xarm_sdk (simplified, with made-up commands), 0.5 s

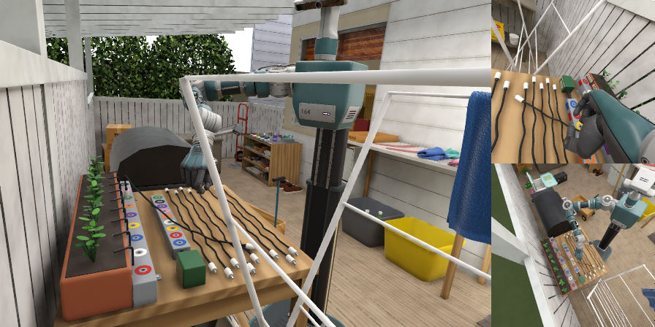R 505 -99 126, -1 13 -99, 88 48 5, 10, tips 17 29 106, 18 65 108, 7 43 74, -10 40 66, -22 39 60. Base. Camera 1053 484 421, -76 -61 -25, -64 77 6
arm.set_servo_cartesian([504.7, -98.8, 126.0, 177.1, -6.7, 118.8])
arm.set_gripper_position(90)
arm.move_thumb(17.2, 28.8, 106.5)
arm.move_index(17.6, 65.0, 107.6)
arm.move_middle(6.6, 43.0, 74.4)
arm.move_ring(-9.7, 40.3, 65.6)
arm.move_little(-21.6, 38.8, 59.8)
base.move(0.0, 0.0, 0.0)

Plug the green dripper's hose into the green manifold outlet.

arm.set_servo_cartesian([489.0, -15.3, 70.8, 179.8, -26.9, 117.4])
arm.set_gripper_position(91)
arm.move_thumb(17.1, 28.9, 106.4)
arm.move_index(17.7, 64.8, 107.5)
arm.move_middle(6.5, 43.1, 74.6)
arm.move_ring(-9.7, 40.3, 65.4)
arm.move_little(-21.1, 38.8, 59.1)
base.move(-0.1, 0.1, 0.0)
